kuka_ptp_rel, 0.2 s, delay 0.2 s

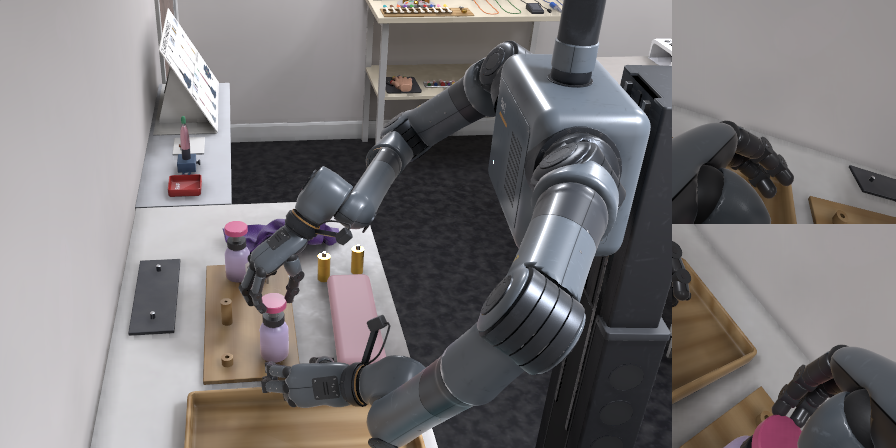R joints 34 37 -61 115 19 -69 52, 514 -1 146, 1 -1 -100, 91 42 0, 39, tips 17 19 123, 26 74 125, 6 76 124, -14 43 56. L joints 54 80 -111 109 -76 -37 -134, 473 168 133, 30 -81 -50, -94 -34 0, 56, tips 17 -10 124, 27 -82 125, 6 -83 124, -13 -40 67. Torso joints 755. Base. Camera 439 1154 1002, -2 -86 -51, -100 1 2

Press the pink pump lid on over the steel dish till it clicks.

R: PTP_REL {A1 -0.10, A2 -0.12, A3 -0.11, A4 -0.34, A5 -0.17, A6 0.28, A7 -0.02}
R: GRIP(41.1)
R: SET_thumb({thumb_x 0.0, thumb_y -8.7, thumb_z 0.9})
R: SET_index({index_x 0.0, index_y 4.1, index_z 1.0})
R: SET_middle({middle_x 0.0, middle_y 6.1, middle_z 1.0})
L: GRIP(56.0)
